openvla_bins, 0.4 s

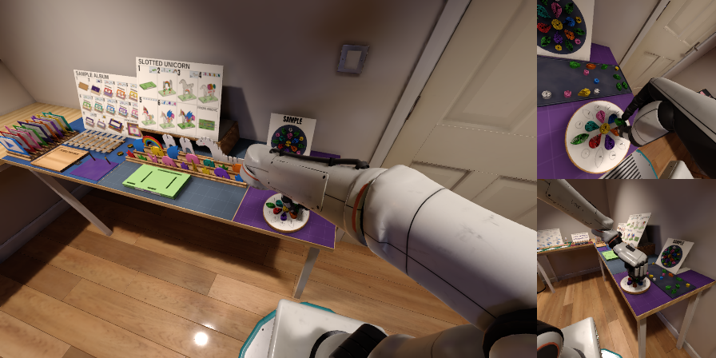R 98 91 671, 0 68 73, 90 -32 30, 2, tips 20 48 176, 23 82 178, 9 62 98, -14 58 87, -31 56 79. Camera 611, 0 -70 -71

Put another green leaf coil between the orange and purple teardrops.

117 150 108 127 152 154 0 128 128 128 128 128 128 128 128 128 128 128 128 128 128 128
